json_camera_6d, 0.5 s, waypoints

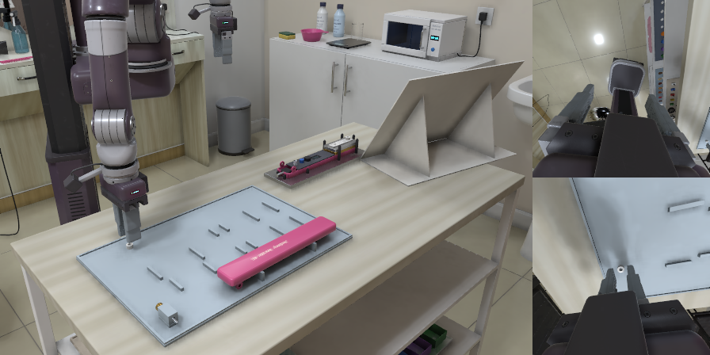R -272 108 997, 0 90 44, 68 32 -66, 23. L -136 -377 1559, 0 90 43, 34 41 -85, 94. Base. Camera 572, 0 -90 -43
{"right": {"position": [-0.272, 0.108, 0.997], "rotation": [0.737, -0.299, 0.606, 0.676, 0.322, -0.663], "gripper": 0.023}, "left": {"position": [-0.136, -0.377, 1.559], "rotation": [0.941, -0.147, 0.304, 0.338, 0.408, -0.848], "gripper": 0.094}, "base": [0.000, 0.000, 0.000]}

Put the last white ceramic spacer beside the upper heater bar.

{"right": {"position": [-0.273, 0.128, 1.006], "rotation": [0.731, -0.297, 0.615, 0.682, 0.325, -0.655], "gripper": 0.023}, "left": {"position": [-0.136, -0.377, 1.559], "rotation": [0.941, -0.147, 0.305, 0.338, 0.409, -0.848], "gripper": 0.094}, "base": [0.000, 0.000, 0.000]}
